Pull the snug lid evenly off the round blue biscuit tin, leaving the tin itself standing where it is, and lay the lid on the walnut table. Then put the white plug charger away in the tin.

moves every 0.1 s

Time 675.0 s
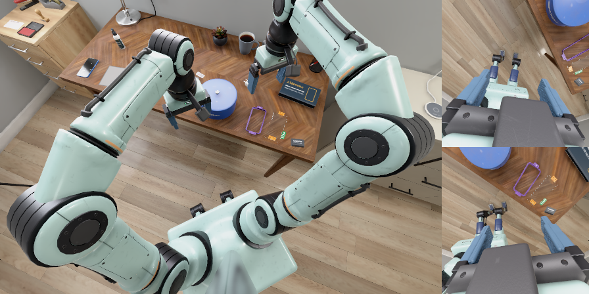C568 R535611346500600500591500542094e560560275 L478617318500600500591500542094e449562249

hold
R500501500 L500501500
Re500493499 Le498493500
Re501486499 L500501499e497486501
R500500500e501479498 L500500500e496478501
Re501478499 Le495476502
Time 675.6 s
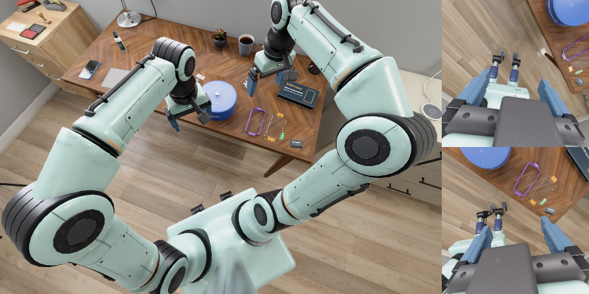C568 R535615346500600500591500542094e560560275 L478622318500600500591500542094e448563249

R500501500e500478500 Le495477503
R500500500e500482500 L500500500e496481503
R500499500e500488500 L500499500e497487503
Le499494501
hold
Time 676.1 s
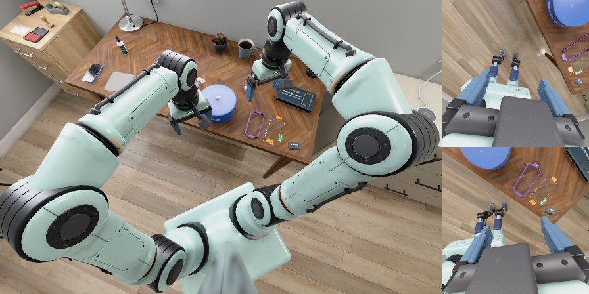C569 R535621346500600500591500542094e560559275 L478627318500600500591500542094e447561250

hold
hold
hold
hold
R493510508504499502460
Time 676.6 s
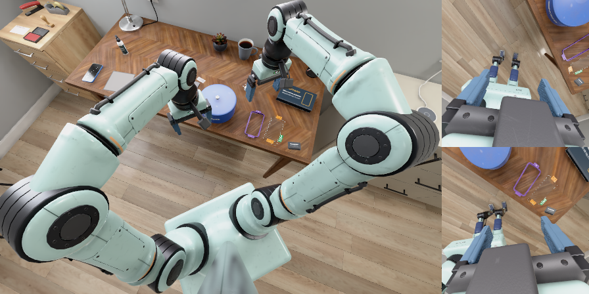C569 R535621346500600500591500542094e560559275 L478627318500600500591500542094e447561250

R486520516508498504460
R477532526512498507468
R472538532515497509500
R469542535517497510500
R468543536517496510500 L500500500
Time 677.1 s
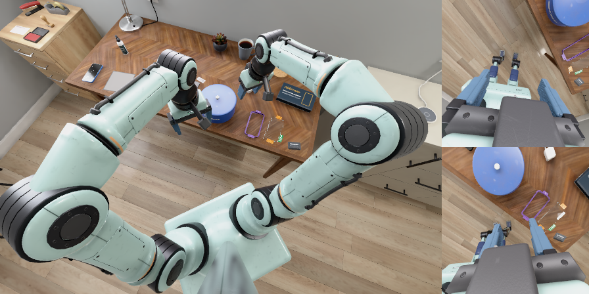C569 R524637359488597521589502546052e559560279 L478627318500600500591500542094e447561251

R468543537518496510500
R468543537518496510500
R468542536518497510500
R468542536518497510500
R468542536518497510500
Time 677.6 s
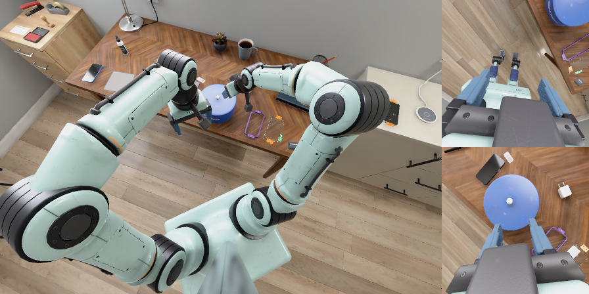C568 R509657376472585545586502551052e554564293 L478627318500600500591500542094e447561251

R468541535518496510500
R468540534517496510500
R471537531516497509500
R477529525513498508500
R484521518510498505500
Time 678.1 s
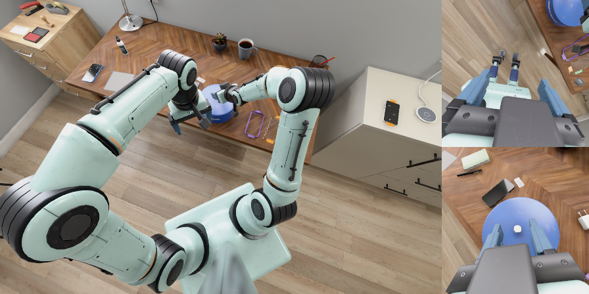C569 R496674390458567561583501556052e545575311 L478627318500600500591500542094e447561250

R491511511506499503500
hold
hold
hold
R500508501
R500515502
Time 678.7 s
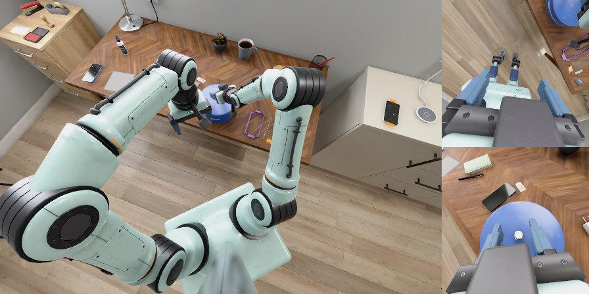C568 R494676392457564563583500556052e542579315 L478627318500600500591500542094e447561251

R501518502
R500515501
R500512501
R500511500
hold
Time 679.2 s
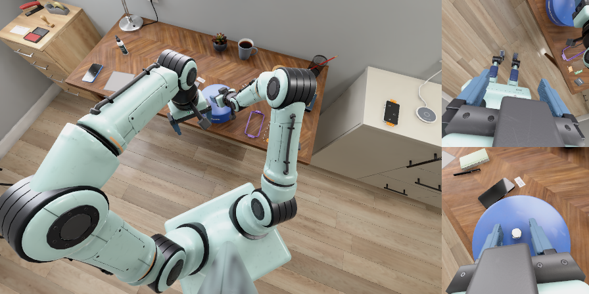C568 R494683392457564563583500556052e541583319 L478627318500600500591500542094e447561251

hold
hold
R500500500500500500460
R500500500500500500460
R500500500500500500462
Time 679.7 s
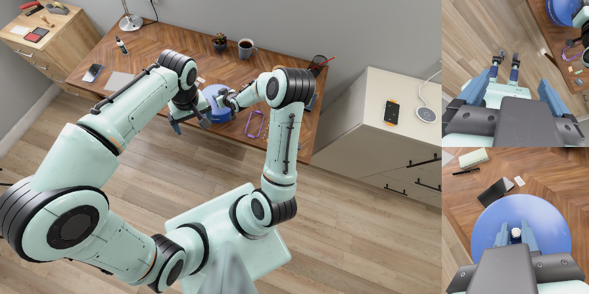C568 R494684392457564563583500556021e541584319 L478627318500600500591500542094e447561251

hold
hold
R500495500
R500490500
R500483500
R499481500
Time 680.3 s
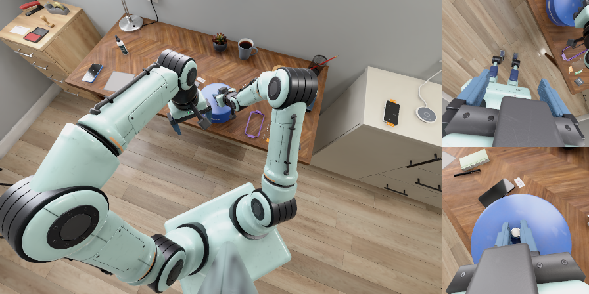C569 R494681392457564563583500556020e541582318 L478627318500600500591500542094e447561250

R499479500
R500479500
R500485500
hold
hold
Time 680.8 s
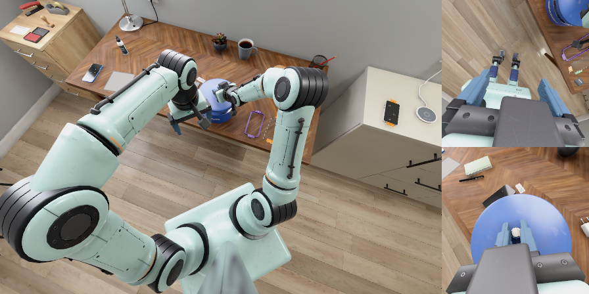C568 R494674392457564563583500556020e543578314 L478627318500600500591500542094e447561251

hold
R503500513
R507500527500501500500
R511500542500503500500
R513500551500504500500
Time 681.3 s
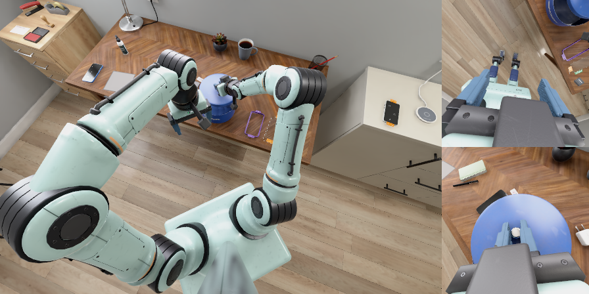C569 R497674403458564564584500555020e545582317 L478627318500600500591500542094e447561250

R514499556500504500500
R515499558500504500500
R516499558501504501500
R516499559501504501500
R515499559501504500500
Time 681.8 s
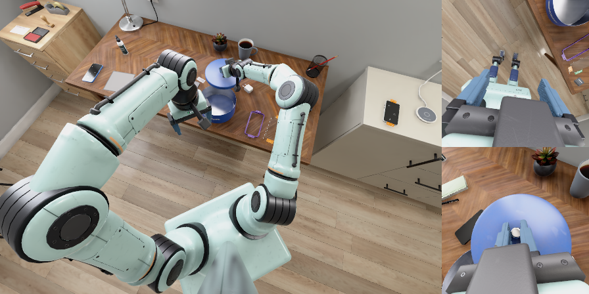C569 R503674430462564566587500550020e554601328 L478627318500600500591500542094e446561250

R514502557500504500500
R512517548500504500500
R510534537
R505548521501502500500
R501553509
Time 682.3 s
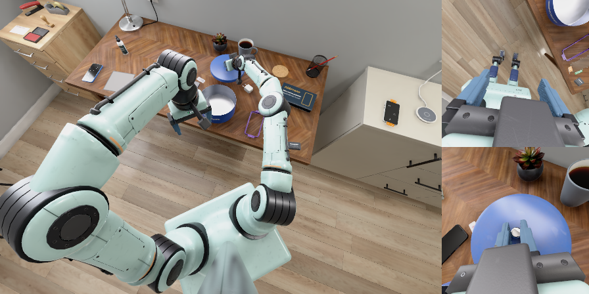C569 R509686448465565568589501545020e547629337 L478627318500600500591500542094e447561250

R498548502
R498540500
R499528500
R499519499
R499509499
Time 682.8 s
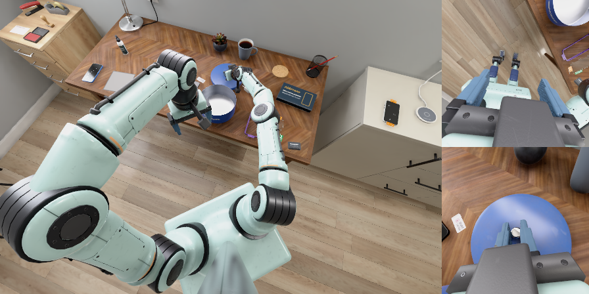C569 R508702448465564568589500545020e543643337 L478627318500600500591500542094e447561250

hold
R500501500
hold
hold
R500501500500500500536
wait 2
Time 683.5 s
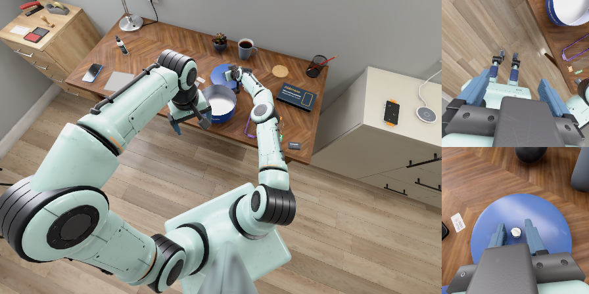C568 R508702448465564568589500545052e543644337 L478627318500600500591500542094e447561251

hold
R500498500
R500488500
R503478499499499499510
R514474490495496497500
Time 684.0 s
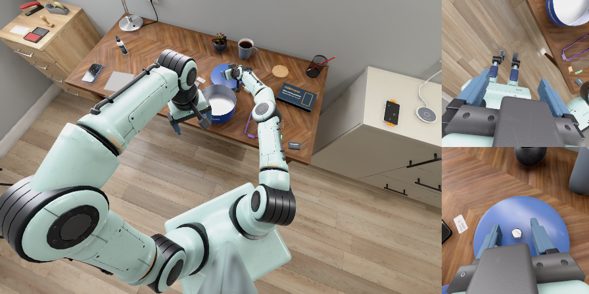C569 R508698448465564568589500545066e544640337 L478627318500600500591500542094e447561250

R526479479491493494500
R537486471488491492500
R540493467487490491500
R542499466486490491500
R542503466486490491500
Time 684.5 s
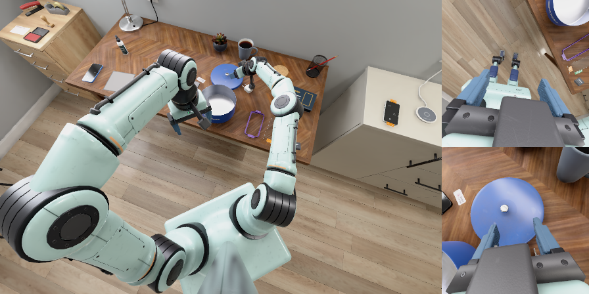C568 R524692436466579552582498557066e558626335 L478627318500600500591500542094e447561251

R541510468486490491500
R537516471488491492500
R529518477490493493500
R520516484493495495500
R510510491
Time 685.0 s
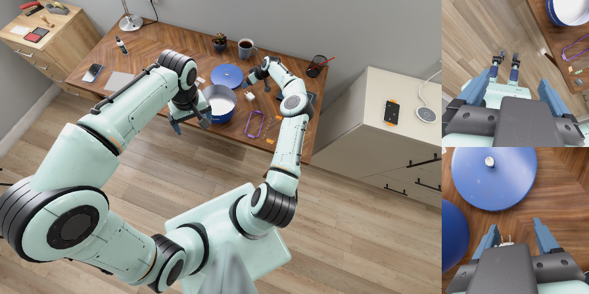C568 R539698424471590533575500567066e565625333 L478627318500600500591500542094e446561251

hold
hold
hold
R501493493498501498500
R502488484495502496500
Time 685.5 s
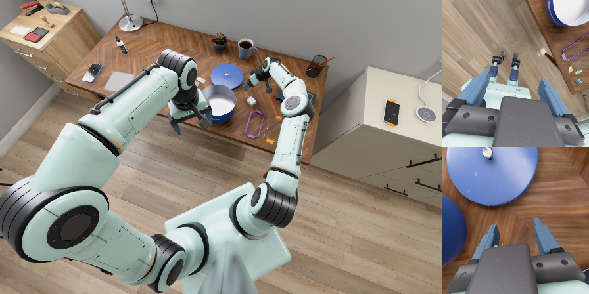C569 R540699422472591531574500567066e565625332 L478627318500600500591500542094e447561250

R504488471492503494500e509469491
R505495461490504492500e509468489
R506502457489504491500
R505506459489504491500
R503509470491503493500 L500500500
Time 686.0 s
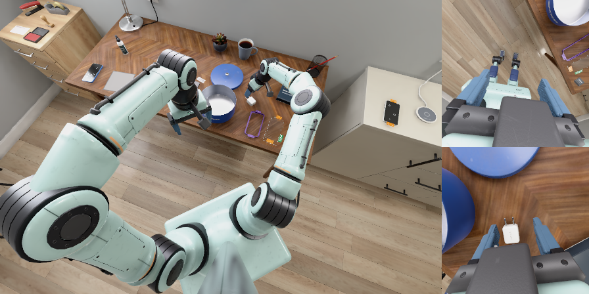C568 R543697406485597519578500563066e568611328 L478627318500600500591500542094e447561251

R501511481494502496500
R500509491497501498500
R501505496
hold
hold
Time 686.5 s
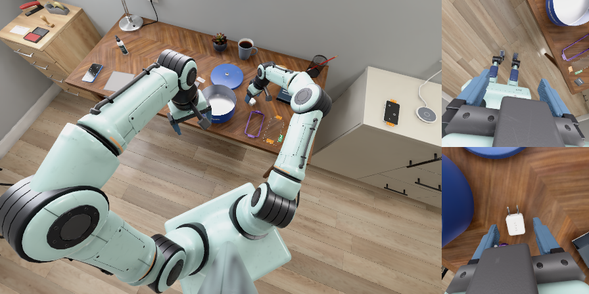C568 R543700401490598514579500561066e568609328 L478627318500600500591500542094e447561251

hold
R500509499500501500500
R501517498500502500500
R501521497
R500517499
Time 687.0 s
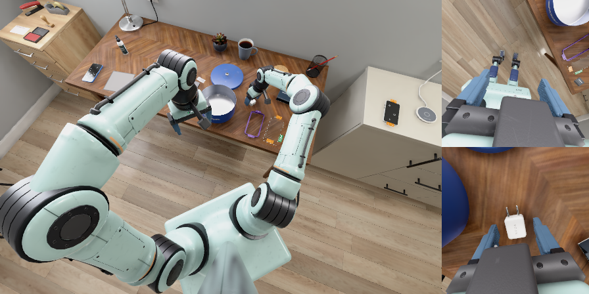C568 R543705400490598514580500560066e568611328 L478627318500600500591500542094e447561250

R500511499
hold
hold
hold
R500500500500500500460
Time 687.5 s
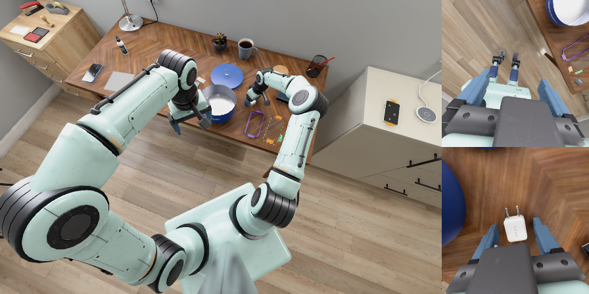C568 R543707400490598514580500560066e568613329 L478627318500600500591500542094e447561251

R500500500500500500460
R500500500500500500460
R500500500500500500490
R500494500500500500490
R500484500500500500490
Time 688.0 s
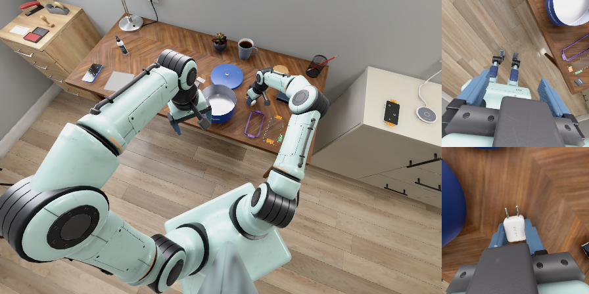C569 R543706400490598514580500560035e568612329 L478627318500600500591500542094e447561250

R500472501
R500461500
R500457500
R500456500
R499463500
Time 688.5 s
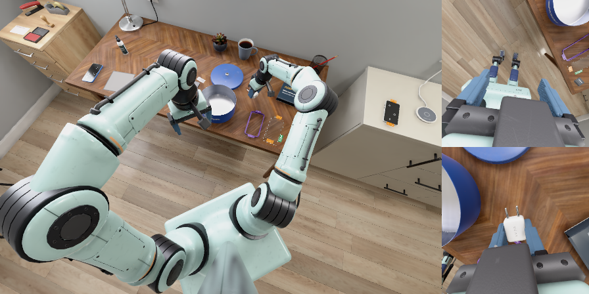C568 R544688400490598514580500560035e567603325 L478627318500600500591500542094e447561251

R499472500
R500483500
hold
R500497500
hold
hold
